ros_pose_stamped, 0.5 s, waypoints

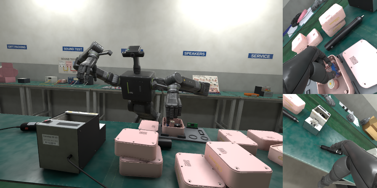R 571 -113 233, 0 0 -100, 98 18 0, 96, tips 15 -12 123, 21 106 124, 4 106 125, -13 107 122, -28 104 102. L 586 358 66, 1 0 -100, -99 -17 0, 7, tips 15 -31 124, 15 -62 125, 6 -44 74, -10 -40 66, -21 -39 59. Base. Camera 1221 432 303, -93 -32 -17, -33 94 5
right_pose: {position: {x: 0.5713, y: -0.1133, z: 0.2330}, orientation: {x: -0.642, y: -0.767, z: 0.000, w: 0.001}}
right_gripper: {position: 0.0960}
right_thumb: {thumb_x: 0.0150, thumb_y: -0.0121, thumb_z: 0.1231}
right_index: {index_x: 0.0211, index_y: 0.1057, index_z: 0.1242}
right_middle: {middle_x: 0.0039, middle_y: 0.1064, middle_z: 0.1253}
right_ring: {ring_x: -0.0125, ring_y: 0.1067, ring_z: 0.1216}
right_little: {little_x: -0.0282, little_y: 0.1044, little_z: 0.1022}
left_pose: {position: {x: 0.5863, y: 0.3581, z: 0.0658}, orientation: {x: -0.764, y: 0.645, z: -0.002, w: 0.001}}
left_gripper: {position: 0.0066}
left_thumb: {thumb_x: 0.0153, thumb_y: -0.0313, thumb_z: 0.1243}
left_index: {index_x: 0.0153, index_y: -0.0622, index_z: 0.1253}
left_middle: {middle_x: 0.0062, middle_y: -0.0437, middle_z: 0.0740}
left_ring: {ring_x: -0.0097, ring_y: -0.0400, ring_z: 0.0660}
left_little: {little_x: -0.0212, little_y: -0.0393, little_z: 0.0593}
base: {forward: 0.0000, left: 0.0000, turn_left: 0.000}

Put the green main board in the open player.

right_pose: {position: {x: 0.5712, y: -0.1118, z: 0.2342}, orientation: {x: -0.642, y: -0.767, z: 0.000, w: 0.000}}
right_thumb: {thumb_x: 0.0149, thumb_y: -0.0120, thumb_z: 0.1231}
right_index: {index_x: 0.0211, index_y: 0.1056, index_z: 0.1242}
right_middle: {middle_x: 0.0039, middle_y: 0.1063, middle_z: 0.1253}
right_ring: {ring_x: -0.0126, ring_y: 0.1067, ring_z: 0.1216}
right_little: {little_x: -0.0282, little_y: 0.1043, little_z: 0.1022}
left_pose: {position: {x: 0.5675, y: 0.3787, z: 0.0933}, orientation: {x: -0.764, y: 0.645, z: 0.003, w: 0.000}}
left_gripper: {position: 0.0091}
left_thumb: {thumb_x: 0.0148, thumb_y: -0.0294, thumb_z: 0.1247}
left_index: {index_x: 0.0148, index_y: -0.0644, index_z: 0.1252}
left_middle: {middle_x: 0.0061, middle_y: -0.0437, middle_z: 0.0747}
left_ring: {ring_x: -0.0101, ring_y: -0.0400, ring_z: 0.0666}
left_little: {little_x: -0.0206, little_y: -0.0394, little_z: 0.0590}
base: {forward: 0.0001, left: 0.0000, turn_left: 0.000}
